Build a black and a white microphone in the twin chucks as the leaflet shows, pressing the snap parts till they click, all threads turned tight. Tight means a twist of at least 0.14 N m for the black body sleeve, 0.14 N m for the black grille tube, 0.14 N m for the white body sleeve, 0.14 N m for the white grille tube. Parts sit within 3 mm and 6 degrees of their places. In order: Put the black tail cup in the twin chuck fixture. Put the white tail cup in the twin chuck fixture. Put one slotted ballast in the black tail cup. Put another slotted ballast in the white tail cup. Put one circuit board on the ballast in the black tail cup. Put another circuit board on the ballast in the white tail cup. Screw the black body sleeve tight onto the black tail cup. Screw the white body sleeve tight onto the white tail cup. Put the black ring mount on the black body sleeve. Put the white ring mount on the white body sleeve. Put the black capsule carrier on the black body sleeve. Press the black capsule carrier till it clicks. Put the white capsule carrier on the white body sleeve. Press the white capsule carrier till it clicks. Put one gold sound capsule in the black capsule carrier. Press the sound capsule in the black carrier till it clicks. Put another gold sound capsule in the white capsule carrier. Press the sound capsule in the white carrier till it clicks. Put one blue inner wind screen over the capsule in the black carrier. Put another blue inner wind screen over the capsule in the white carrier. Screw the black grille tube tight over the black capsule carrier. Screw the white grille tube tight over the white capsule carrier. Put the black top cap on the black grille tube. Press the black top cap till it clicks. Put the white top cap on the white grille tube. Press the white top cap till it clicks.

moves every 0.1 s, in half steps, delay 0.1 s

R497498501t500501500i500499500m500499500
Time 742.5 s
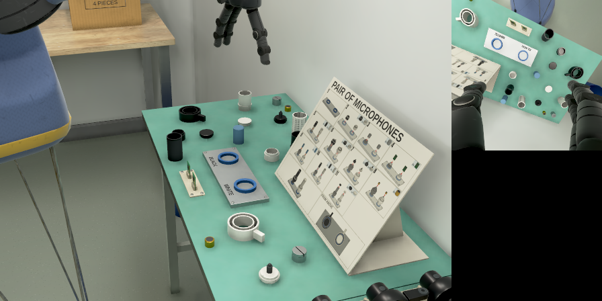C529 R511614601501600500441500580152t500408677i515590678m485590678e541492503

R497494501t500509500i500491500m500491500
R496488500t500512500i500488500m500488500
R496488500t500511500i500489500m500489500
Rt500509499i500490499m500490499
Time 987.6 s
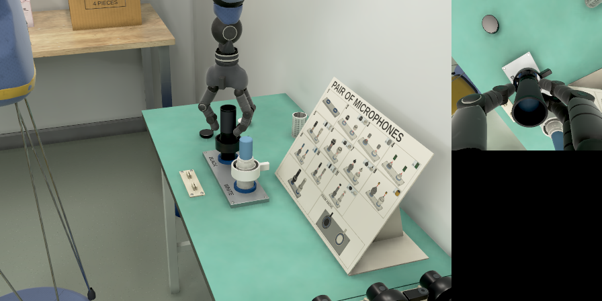C529 R501664586501600500596499471044t500466677i515532678m485532678e512520496

R498500502
hold
hold
hold
R498498502t500506499i500495500m500495500
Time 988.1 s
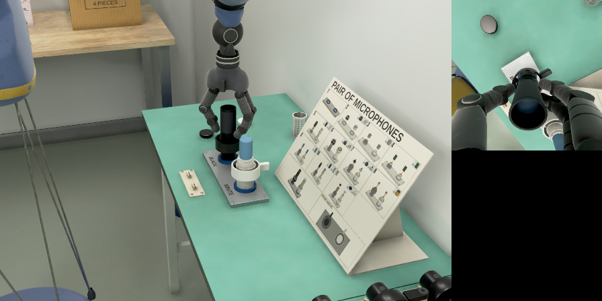C529 R501665587500600500595500470044t500466677i515532678m485532678e512521496

R497498504
Rt500506500
R497498504500504500500t500499500i500499500m500496500
R498498502500530500500t500501500i500499500m500499500
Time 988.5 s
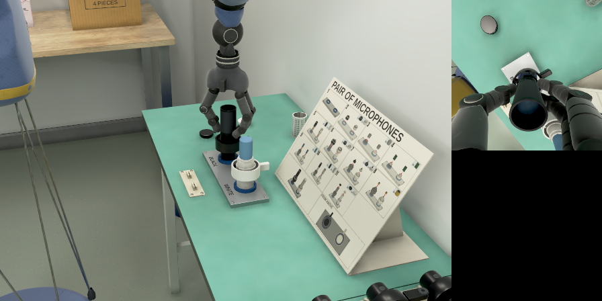C529 R501665587500600500595500469036t500470677i515529678m485529678e512521496

R498498502500560500500
R498498502498580500500e502518490
R498498502498590502500
R499498504500592500500
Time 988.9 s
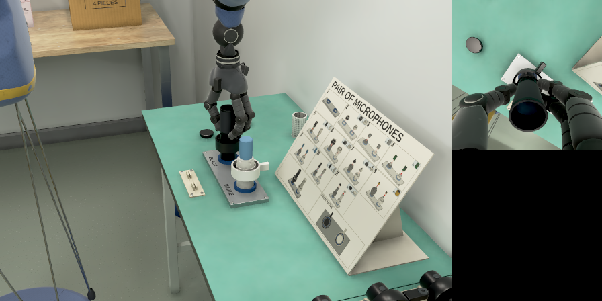C529 R501665587500600500564500423036t500470677i515529678m485529678e512525494

R500498502500594500500e500522490
R498498502498596500500
R500496502498594500500
R500498500498594500500e500522488
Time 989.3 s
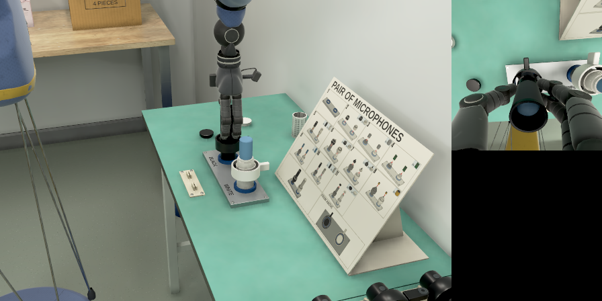C529 R502665587500600500498500400036t500470677i515529678m485529678e512529492

R498498500500594500500
R498498500500594500500
R498498500498594500500e500520490
R500498500498596500500
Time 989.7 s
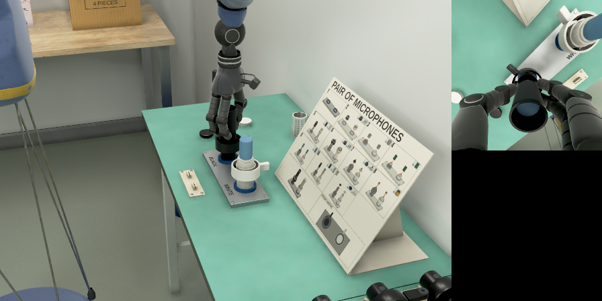C529 R502665587499600500432500426037t500470677i515529678m485529678e512533490

R500498500498594500500
R498498500498594500500e500516490
R498498500498596500500
R498498502498596498500t500502499i500498499
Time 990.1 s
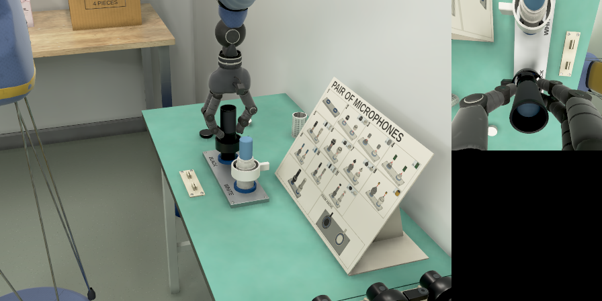C529 R502665587499600500401499489037t500470677i515529678m485529678e512537488

R496500499498594500500m500498499e498522487
R498498500500594500500
R498496500500594500500i500499500
R496496499498594500500m500498500e499516492
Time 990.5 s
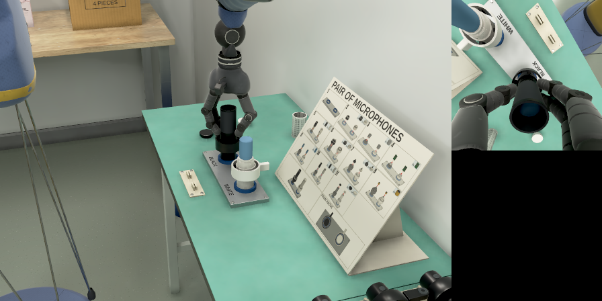C529 R502665586500600500418500557036t500470676i515528678m485529678e511542486

R496498499498594500500
R496498501498594500500
R494498499500596500500e499514494
R496498501500596500500
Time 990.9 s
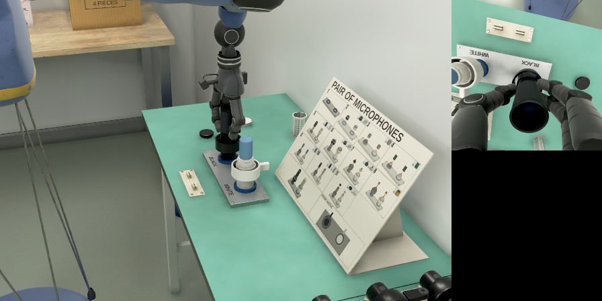C529 R502665586500600500477500597036t500470676i515529678m485529678e511544485

R496498501498594500500
R496498501498594500500e499518496
R496498501500590500500e498508498
R496498501500580500500e503476507
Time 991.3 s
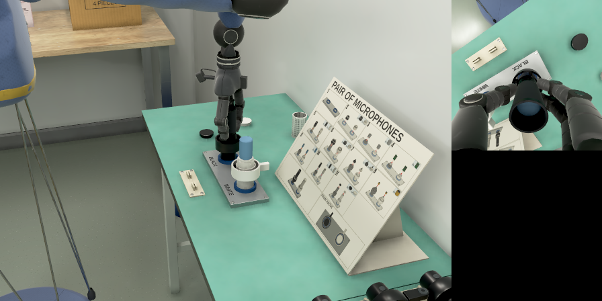C529 R501665586500600500545500589036t500470676i515528678m485529678e511547485

R496498501500564500500
R495496503500544500500
R498496502500528500500
hold
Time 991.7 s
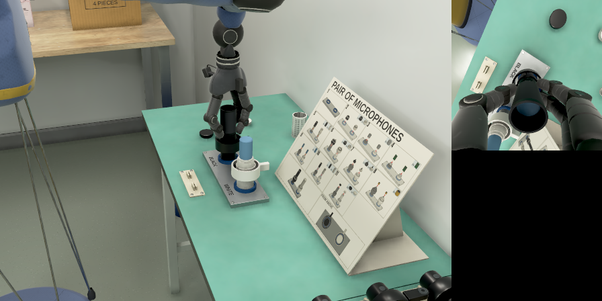C529 R501665587500600500574500567036t500470676i515528678m485529678e511545485

R496498501500504500500
R496498501
Re503458515
Re503458515
hold
Rt500501500i500499500
Rm500499500
Rt500499500i500501500m500501500
Rt500498500i500502500m500502500
Rt500497500i500503500m500503500
hold
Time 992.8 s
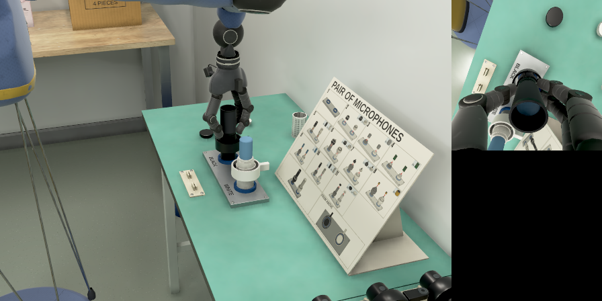C529 R501665587500600500575500566040t500468676i515531678m485531678e511545485

Rm500502500
hold
R498496502500492500500
R498496500500458500500t500499500e501448514
R500496500500424498500
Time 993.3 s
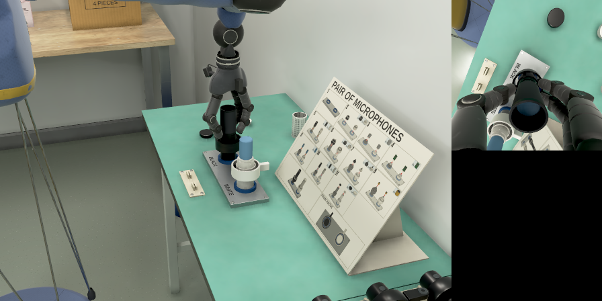C529 R501666586499600500566500575043t500467676i515532678m485532678e511541487

R500492502500406498500
R498494500500402500500e502482502
R500498500500404500500
R500496502500402500500e501482506
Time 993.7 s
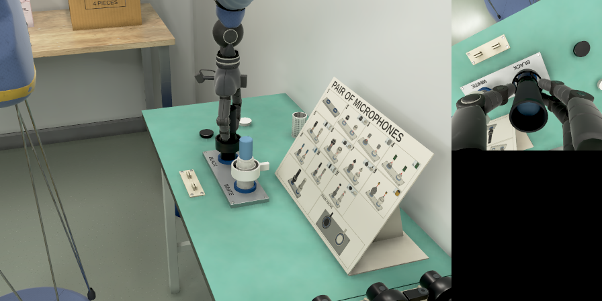C529 R502665586500600500500500600043t500466676i515532678m485533678e512535489

R498500502500402500500
R500494502502404500500e499478506
R500496502500404500500
R500496502500404500500
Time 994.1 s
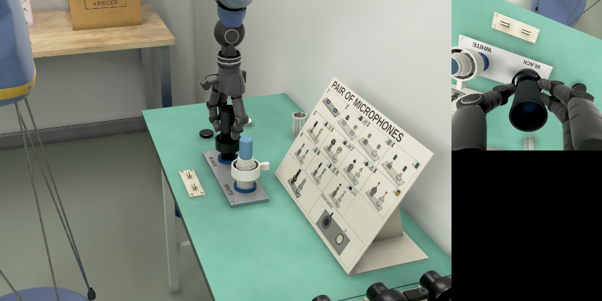C529 R502665587500600500433500574043t500466676i515532678m485533678e512530491

R498498502500404500500e500486502
R498496502502404500500
R497496504502404500500e499482506
R498496502500404498500
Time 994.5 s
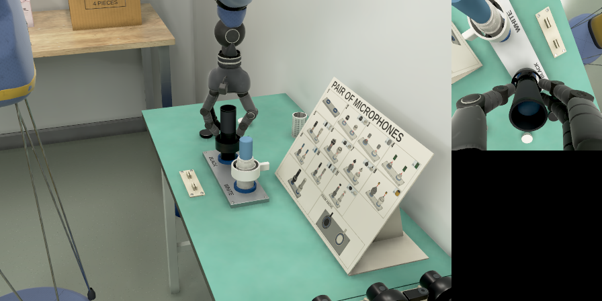C529 R502665587499600500401499510043t500466676i515532678m485533678e512526493

R497496504500402498500e500480512
R497498504500404500500
R497498504502404500500e499482508
R498498502502404500500
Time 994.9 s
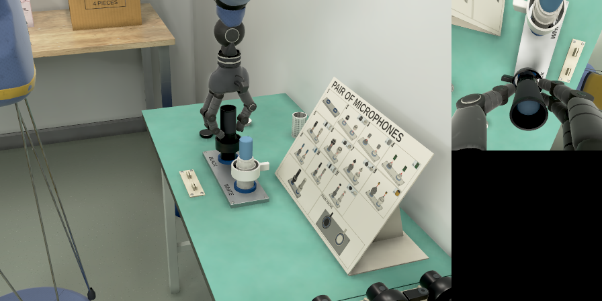C529 R502665587500600500420500440043t500466676i515532678m485533678e512522496

R496496501500404500500
R496496501500404500500e498478510
R496496501502404500500
R496498501502404500500e498480514
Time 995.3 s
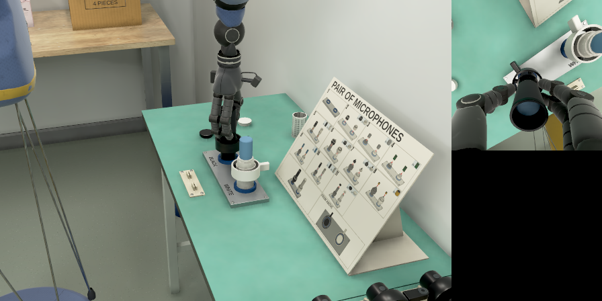C529 R502665587500600500481500402043t500466676i515532678m485533678e511517499

R496498501502404500500
R496496501500404498500
R496498499500402498500e497482516
R496498499500402500500
